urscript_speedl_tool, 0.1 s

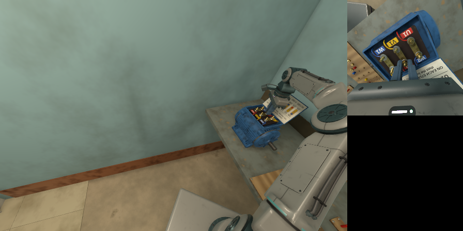R 537 539 543, 0 100 0, 21 0 98, 12. Base. Camera 749, 0 73 69, 100 0 0

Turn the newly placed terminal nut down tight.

speedl(in_tool([0.000, 0.000, 0.000, -0.01, -0.01, 2.24]), a=5)
rq_move(254)
set_base([0.000, 0.000, 0.00])
